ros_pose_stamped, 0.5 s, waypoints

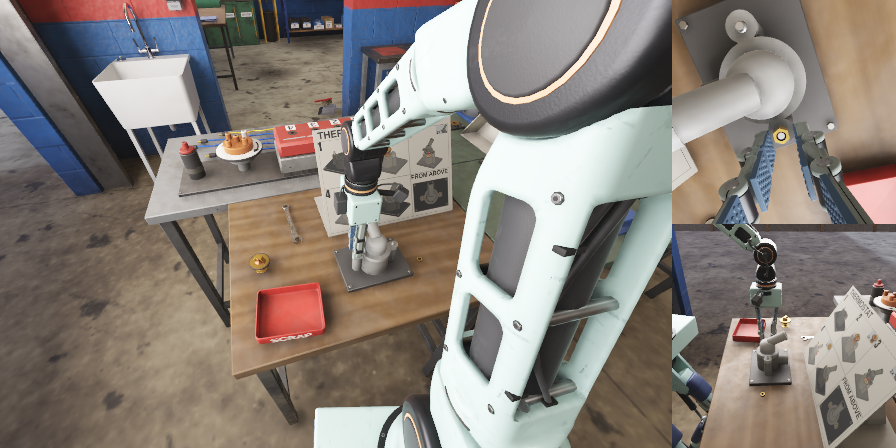R 422 77 958, 0 0 -100, -98 -19 0, 21. Base. Camera 1 134 1459, 71 -1 -71, -2 -100 0
pose: {position: {x: 0.4222, y: 0.0775, z: 0.9581}, orientation: {x: 0.773, y: -0.635, z: 0.000, w: 0.003}}
gripper: {position: 0.0214}
base: {forward: 0.0000, left: 0.0000, turn_left: 0.000}

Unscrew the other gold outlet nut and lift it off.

pose: {position: {x: 0.4286, y: 0.0761, z: 0.9581}, orientation: {x: 0.381, y: -0.925, z: 0.000, w: 0.003}}
gripper: {position: 0.0004}
base: {forward: -0.0002, left: -0.0003, turn_left: 0.000}
